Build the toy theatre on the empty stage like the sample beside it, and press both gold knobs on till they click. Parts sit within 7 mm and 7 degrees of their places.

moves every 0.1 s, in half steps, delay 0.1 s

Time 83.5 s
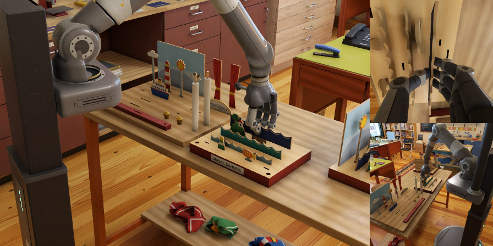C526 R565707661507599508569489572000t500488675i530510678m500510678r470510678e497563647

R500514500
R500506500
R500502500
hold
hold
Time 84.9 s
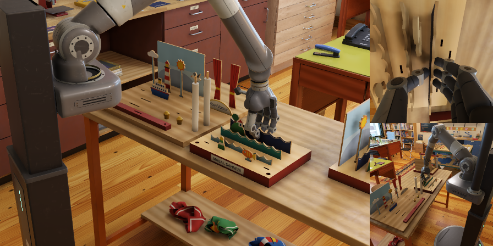C526 R565711661508599508569489572009t500483676i530515678m500515678r470515678e498565648

R500488500
R498476501
R498468501
R498466501
R494470511
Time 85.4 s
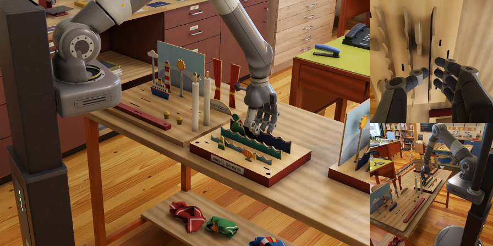C526 R565707661508599508569489572012t500481675i530517678m500517678r470517678e496562647

R488470524
R478462541
R471454557t500499500m500501500r500501500e458470534
R465446568e449466540
R460440577
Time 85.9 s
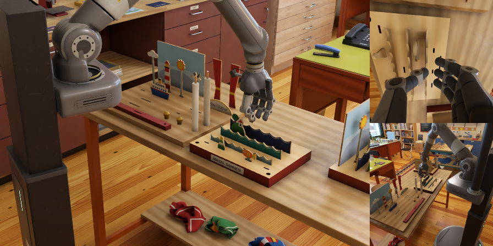C526 R560696670508599508569489572013t500481675i530517678m500517678r470517678e489555652

R458438578
R456440578
R457444580500500500500
R456448583
R452452584502500499500
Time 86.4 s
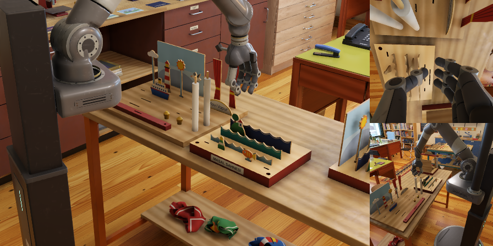C526 R548680692508599508569489572014t500480675i530517678m500518678r470518678e473546660

R448456584
R438466581502498499500
R432478577
R424488572502500499500
R417496566504500498500e444488521
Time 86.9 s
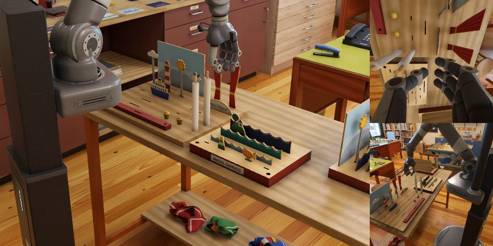C526 R534670712509599509568487572014t500480675i530517678m500518678r470518678e459541666

R410500560e444490521
R409504557502500499500e448492517
R411510556501500497500e453496517
R411514558e454502521
R413520562e457508528
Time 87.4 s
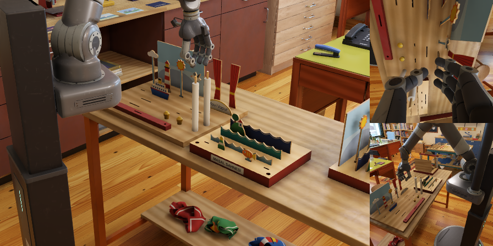C526 R510669730511599511568484571014t500480675i530517678m500518678r470518678e445538671

R415526563502500499500e460514534
R423534566
R429540570
R438548571
R445552572
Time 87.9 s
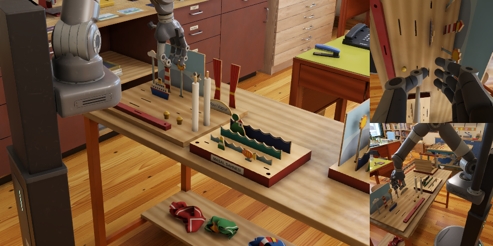C526 R485678749512599512568483571014t500480675i530517678m500518678r470518678e434544681

R456552566
R464548556
R476538542
R483528528
R493520514
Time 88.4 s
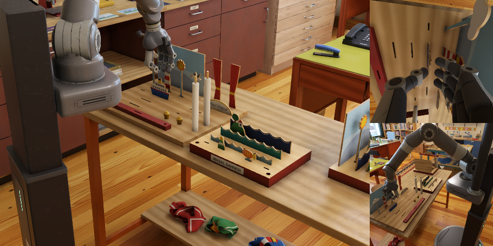C526 R474690765512599511568484571014t500480675i530517678m500518678r470518678e429557694

R498514505
hold
R502502499
hold
hold
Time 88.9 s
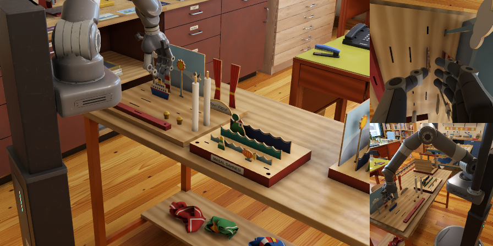C526 R472695768512599512568483571014t500480675i530517678m500518678r470518678e429560696

R502508499
R502520499
R502540499
R502554499
R499556498
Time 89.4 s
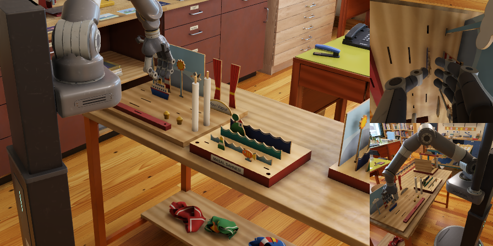C526 R472700768512599512568483571014t500480675i530517678m500518678r470518678e430563698

R497546499
R499532498502500499500
R502520499
hold
R500502500
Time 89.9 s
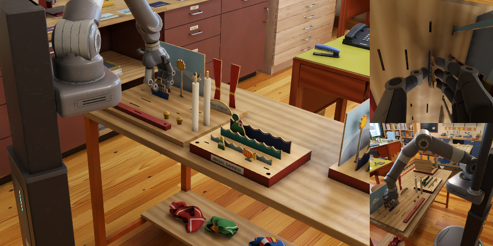C526 R472710768512599512568483571014t500480675i530517678m500518678r470518678e431569701

Rt500503500i500496500m500496500r500496500
Rt500504500i500495500m500495500
Ri500495500m500495500r500495500
Rt500504500i500495500m500495500r500495500
Rt500504500i500495500m500495500r500495500
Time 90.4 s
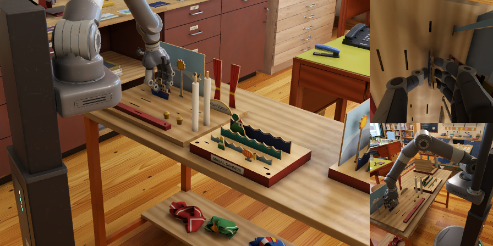C526 R472711768512598513568483571008t500483675i530513678m500514678r470515678e432570702

Rt500504500i500495500m500495500r500495500
Rt500499500i500499500m500499500r500499500
Rt500511495i500494497m500494497r500495497
Rt500523488i500489494m500489494r500489494
Rt500530482i500485492m500485492r500485492
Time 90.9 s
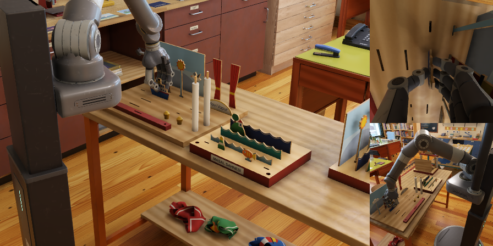C526 R472711768512598513568483571001t500485676i530509678m500510678r470510678e432569701

Rt500529484
R500492500i500485493m500485493r500485494
R500486500
R500478500
R501472497
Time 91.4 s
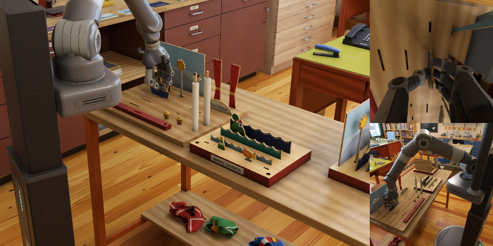C526 R472710768512598513568483571000t500487674i530508677m500509677r470509677e431569701

R501476497
R500486500
hold
hold
hold
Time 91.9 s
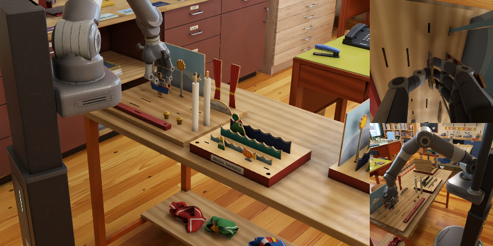C526 R472705768512598513568483571000t500487674i530508677m500509677r470509677e431565699

R502492488
R503484475
R504474453
R505466429
R509458412
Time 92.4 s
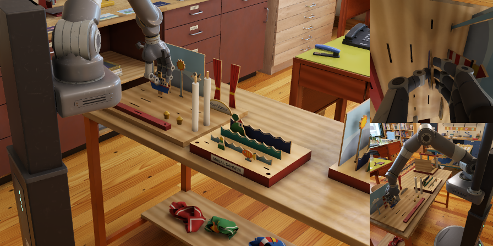C526 R473702762512598513568482571000t500487674i530508677m500509677r470509677e431560696

R510456403
R509458401e504438440
R511458400e503442438
R511460400
R512460398
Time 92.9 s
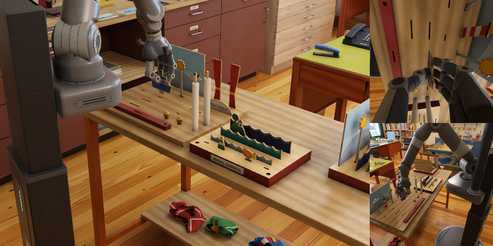C526 R475691739512598513568482571000t500487674i530508677m500509677r470509677e433542679

R514464397
R514466397496500502500
R517470398
R523472398
R530474399
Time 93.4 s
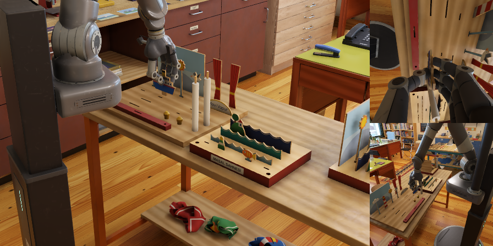C526 R480680708512598513568483571000t500487674i530508677m500509677r470509677e436529659

R537476401496502502500
R548476407
R557478412
R567486416
R577494423498500501500
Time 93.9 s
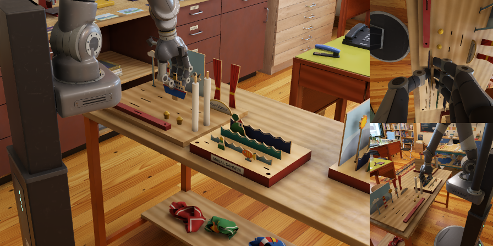C526 R490674683511599512568484571000t500487674i530508677m500509677r470509677e439523641

R583508434
R587520438
R589532444e570528517
R588540451498502501500e578534516
R588544456
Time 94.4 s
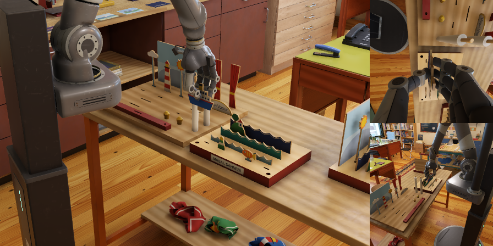C526 R515676662510599511569485571000t500487674i530508677m500509677r470509677e454526639

R588548457499500498500
R586552461
R584552463
R576550469
R565544474
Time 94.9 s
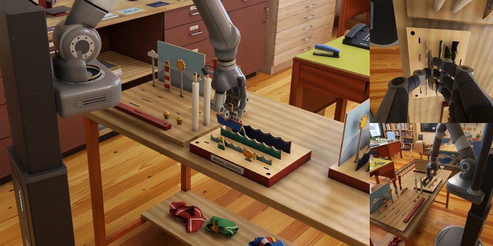C526 R536689652510599510569486571000t500487674i530508677m500509677r470509677e478539639

R548534480
R533526486
R519520494
R506516498
R500510500
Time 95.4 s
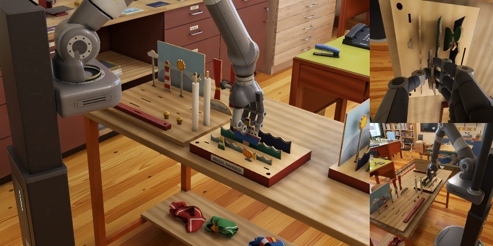C526 R551699646510599510569486571000t500487674i530508677m500509677r470509677e490549637

hold
R501502502
hold
hold
hold
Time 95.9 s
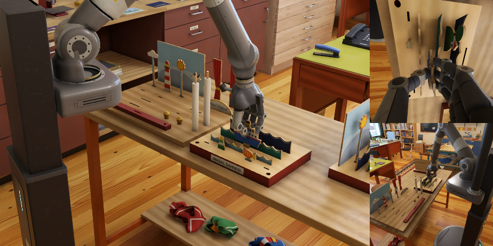C526 R552701646510599511569485571000t500487674i530508677m500509677r470509677e491550636

R499502498r500484493
R497506499
R498514501
R500520500
R502522499
R500522500
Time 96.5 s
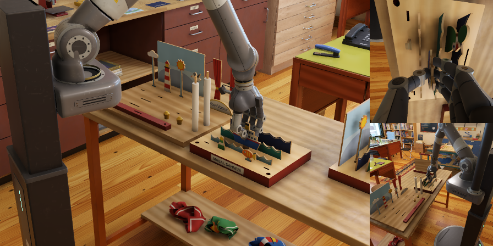C526 R551704646510599511569485571000t500487674i530508677m500509677r470509677e492552636

R500516500
R500506500
hold
hold
R500500500t500515493i500492497m500493497r500492496
Rt500501500i500499500m500499500r500499500
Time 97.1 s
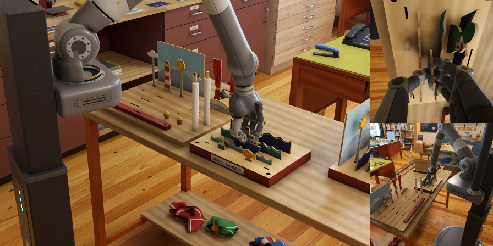C526 R551708646510599511569485571000t500487675i530509678m500509677r470510677e494554636

Rt500499500i500501500m500501500r500501500
Rt500498500i500503500m500503500r500503500
Rt500497499i500504499m500503499r500503499
Rr500503500
Rm500502500
Rt500499501i500504501m500504501r500503501
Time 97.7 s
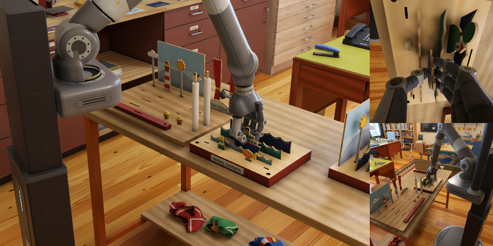C526 R551708646510599511569485571007t500483674i530513677m500513677r470514677e494554636

R500494500t500499501r500503500
R497482499r500503500
R497466499m500502500
R499450498
R500450500t500499500i500501500m500501500
R498460501
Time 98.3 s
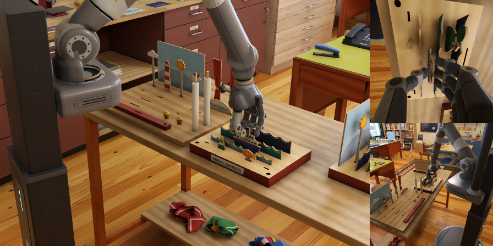C526 R551701646511599511569485571012t500482675i530516678m500517678r470517678e490549636

R497468510e476482516
R494468522
R488460539t500499500i500501500m500501500r500501500
R483450554
R479442569
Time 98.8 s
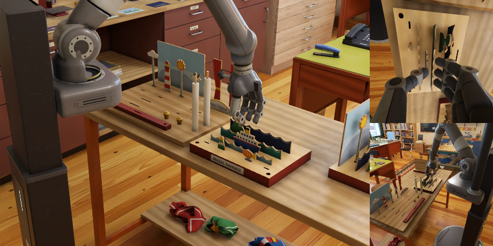C526 R550691649511599511569485571013t500481675i530517678m500517678r470517678e482543640

R479438580
R477440587
R476446590500500500500
R476456594502500499500
R475464599
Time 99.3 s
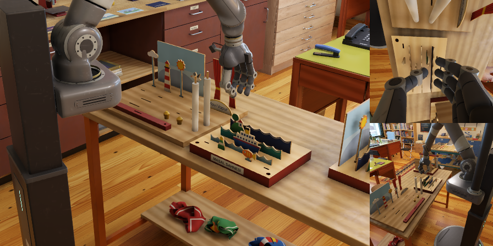C526 R544675671511599511569485571014t500480675i530518678m500518678r470518678e467536648

R477472602502498499500
R480480605503498497500
R478488604505500496500
R471492603505500496500
R465502601505498496500e476512542
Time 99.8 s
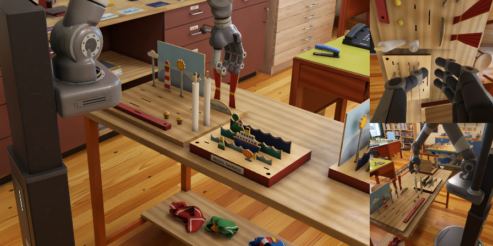C526 R536667702513598513568482571014t500480675i530518678m500518678r470518678e459536658

R459514596e478518548
R454526594504500498500e479522550
R452530593
R450534589
R450534589
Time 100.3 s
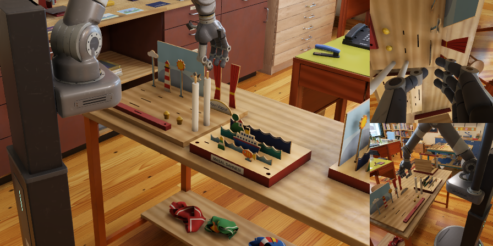C526 R526670726515598516567479571014t500480675i530518678m500518678r470518678e453541671

R453534582
R460530570
R469524556
R477518540
R486516523
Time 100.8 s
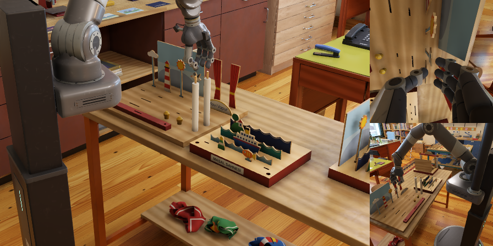C526 R513679748515598515567478571014t500480675i530518678m500518678r470518678e448551684

R493514509502500499500
R499510503
hold
hold
hold
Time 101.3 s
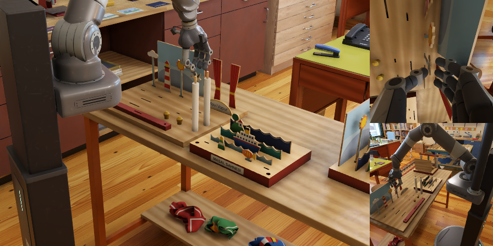C526 R511683753515597516567478570014t500480675i530518678m500518678r470518678e447553686

hold
R500510500
R500524500
R500542500
R500556500
R500558500
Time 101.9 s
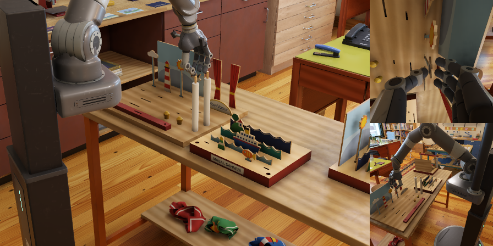C526 R511688753515597516567478570014t500480675i530518678m500518678r470518678e449556688

R502550499
R501534497
R499520498
R499510498
hold
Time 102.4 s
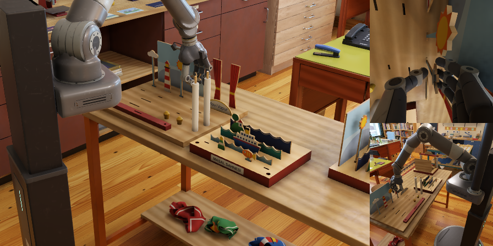C526 R511700753515597516567478570014t500480675i530518678m500518678r470518678e452562692

hold
Rt500503500i500496500m500496500r500496500
Rt500504500i500495500
Ri500495500m500496500r500496500
Rt500504500i500495500m500495500r500495500
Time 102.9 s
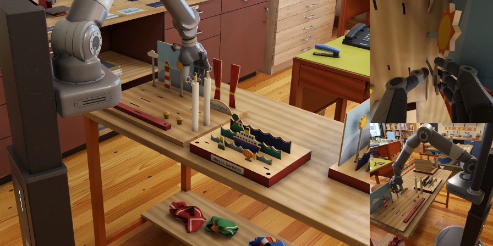C526 R511700753515597516567478570009t500483675i530514678m500515678r470515678e452562692

Rt500504500i500495500
Rt500504500i500495500m500495500r500495500
Rt500499500i500496500m500499500r500495500
Rt500503499i500498499m500498499r500499499
Rt500511495i500495497m500493497r500496497
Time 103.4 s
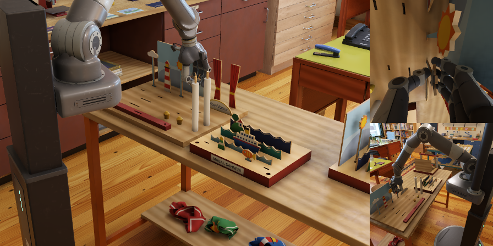C526 R511700753515597516567478570003t500485676i530508678m500511679r470508678e452562692

Rt500520491i500492496m500489496r500493496
R500498500t500520490i500492496m500488495r500492497
R500492500i500494497m500485493
R500486500t500515493i500496499m500481492r500496499
R500478500t500512494i500497499m500477490
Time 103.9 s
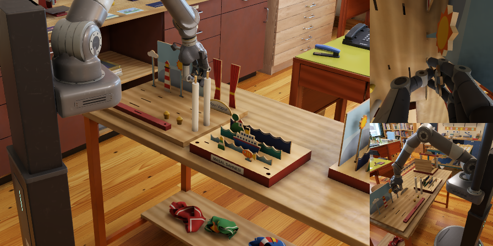C526 R511699753515597516567478570000t500494672i530500674m500515680r470500674e452562691

R500474500t500511495
R500478500i500497499
R500486500
R500494500
Rt500512494m500476489r500498499
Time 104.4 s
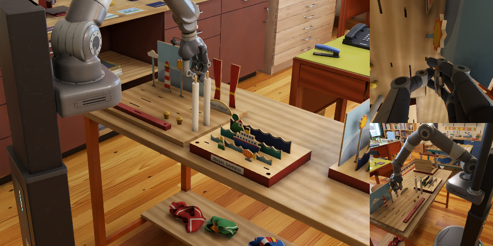C526 R511694753515597516567478570000t500493673i530498674m500515679r470499674e451559690

hold
hold
R505492491
R512482482
R522466465
